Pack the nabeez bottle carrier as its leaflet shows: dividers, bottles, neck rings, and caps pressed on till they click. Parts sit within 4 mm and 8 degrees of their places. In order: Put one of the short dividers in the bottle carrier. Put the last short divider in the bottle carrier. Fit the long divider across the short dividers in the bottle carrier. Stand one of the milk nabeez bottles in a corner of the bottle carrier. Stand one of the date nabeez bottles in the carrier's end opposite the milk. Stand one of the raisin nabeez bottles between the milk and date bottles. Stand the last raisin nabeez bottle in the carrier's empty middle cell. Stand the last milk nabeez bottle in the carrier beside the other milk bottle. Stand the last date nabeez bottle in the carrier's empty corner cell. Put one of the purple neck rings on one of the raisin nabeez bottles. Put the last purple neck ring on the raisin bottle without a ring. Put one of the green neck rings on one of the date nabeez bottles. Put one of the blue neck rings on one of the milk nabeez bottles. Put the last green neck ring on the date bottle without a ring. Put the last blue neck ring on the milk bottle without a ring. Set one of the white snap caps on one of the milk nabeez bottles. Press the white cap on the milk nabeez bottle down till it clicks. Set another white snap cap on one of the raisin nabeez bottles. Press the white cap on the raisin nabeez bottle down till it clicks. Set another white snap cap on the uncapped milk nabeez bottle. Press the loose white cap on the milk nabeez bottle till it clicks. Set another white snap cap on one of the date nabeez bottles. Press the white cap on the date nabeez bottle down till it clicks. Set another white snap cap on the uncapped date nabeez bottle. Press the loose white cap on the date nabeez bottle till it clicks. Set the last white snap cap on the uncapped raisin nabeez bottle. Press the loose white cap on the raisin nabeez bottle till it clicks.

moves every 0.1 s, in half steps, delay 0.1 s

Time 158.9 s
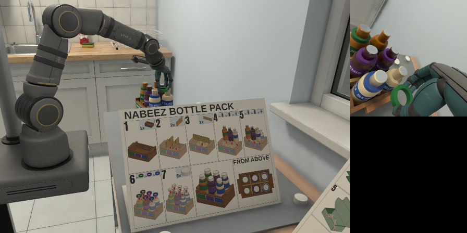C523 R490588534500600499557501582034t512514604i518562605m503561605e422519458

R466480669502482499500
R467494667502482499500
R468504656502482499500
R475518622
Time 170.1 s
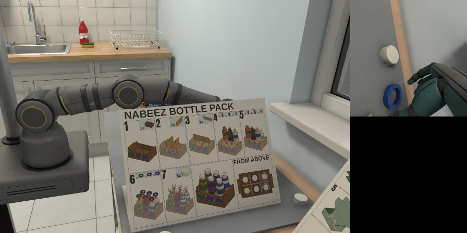C523 R576627458527591468578499563040t513503605i513575605m505536563e469566446

R500498500
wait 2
R500510500498500501500t500504500i500494500
R500518500
R500526500t500504500
R499524498t500503500i500495500
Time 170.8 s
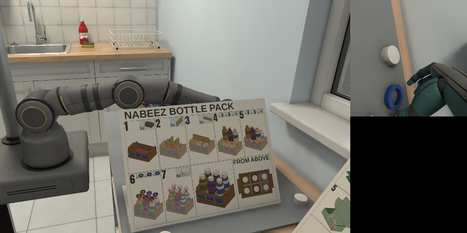C523 R576627458527591467578500563037t513504605i513573605m505536563e469567447

Rt500503500i500495500
R499508498t500503500i500495500
Rt500504500i500495500
Rt500504500i500495500
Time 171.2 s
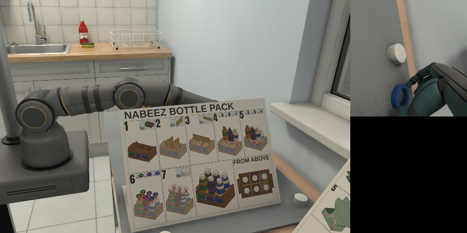C523 R576631458526591467578500563030t513509605i513566605m505536563e469569447

Rt500504500i500495500
Rt500501500i500499500
Rt501508499i501493499m500500499
Rt501515498i502486497m500500497
Rt501520496i502481495
R498496501t501518497m500500497
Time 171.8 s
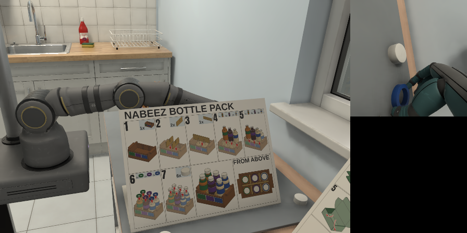C523 R576631458526591467578500563024t513512604i513562605m505536562e469569447

R494476506t501520496i502480495m500500497
R486450515500498500500t501517497i502483496
R461428542500494500500t500511499i501489498m500500497
R433420571500490500500t500509499i501491499
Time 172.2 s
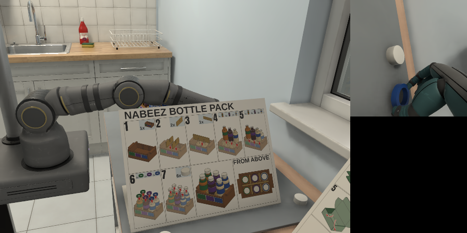C523 R575629459526591467578500563023t513513604i513561605m505536558e468566447

R407424600500486500500m500500497
R392430614501484502500
R386436620501484502500t501511499i501489498m500500498
R384440621501482502500t501513498i502487497m500501498
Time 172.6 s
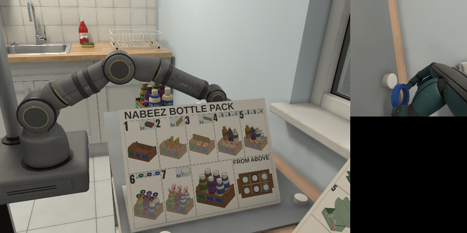C523 R564617472529590468574500568024t512512604i513562606m505536555e460547452

R383442623501482502500t501515497i502485496
R385442623501482502500t501517497i502483496
R385442623501482502500t502519496i502482495
R384442621498482501500t502520496i502481495
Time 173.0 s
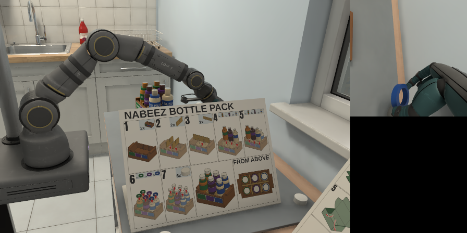C523 R546608491532591472567500574024t512512604i513561605m505537553e447534459

R384442621498482501500t501518497i502483496
R385442623500484500500t501516497i502485496
R387442622501484502500t501510499i501490498
R387444622501482502500t501509499i501491498
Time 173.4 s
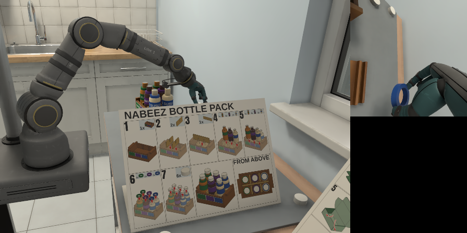C523 R528599511534590474559500580024t513513604i513561605m505537553e435527464

R387442622501482502500
R387444622500482500500
R388452619500482500500
R394464613500484500500
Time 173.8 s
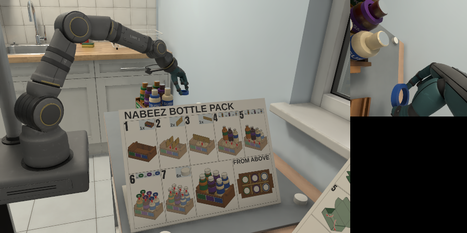C523 R510590530536591478552500586024t513512604i513561605m505537553e425524468

R419492586500488500500
R449516555500492500500
R475524525
hold
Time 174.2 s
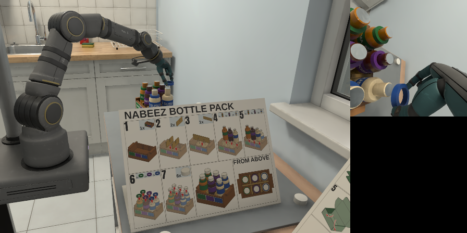C523 R496587546538590480545501589024t513512604i513561605m505537553e420525472

hold
hold
hold
hold
hold
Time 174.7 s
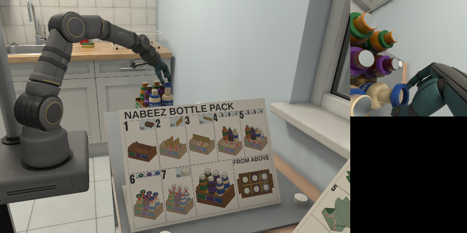C523 R495589547538590481544501590024t513512604i513561605m505537553e420525472

hold
R503500497
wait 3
R503502497
R506506498503500501500
R506514498
R504524499
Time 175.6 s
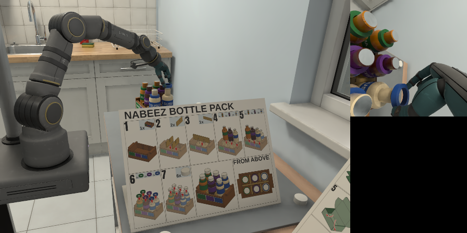C523 R495590547538591481544500590024t513512604i513561605m505537553e420525472

R501532497
R501540497
R501538497
R501534497
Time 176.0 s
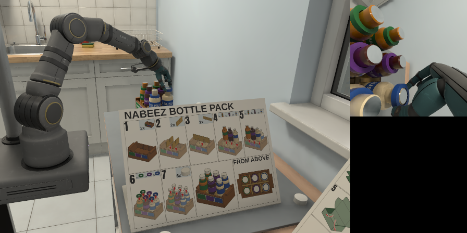C523 R495595547538591482544500590024t513512604i513561605m505537553e421526473

R501524497
R501518497
hold
hold
